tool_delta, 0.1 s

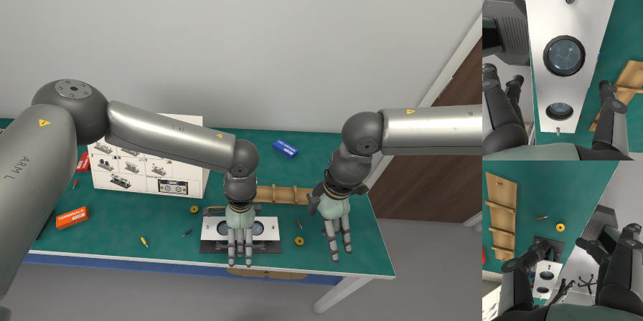R 211 576 296, 0 100 0, 34 0 -94, 42, tips 0 -31 145, 23 95 135, 0 29 146, -23 103 129. L -3 650 305, 0 100 0, 0 0 100, 126, tips 0 72 147, 23 -98 133, 0 -72 148, -23 -100 132. Base. Head 0 48. Camera 1529, 0 75 67, 100 0 0

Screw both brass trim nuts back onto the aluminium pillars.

R500500500500500500501t500499500i500504496m500500500r500500500 L500500499t500503498i500496496m500499499r500497498 B500500500 E500500
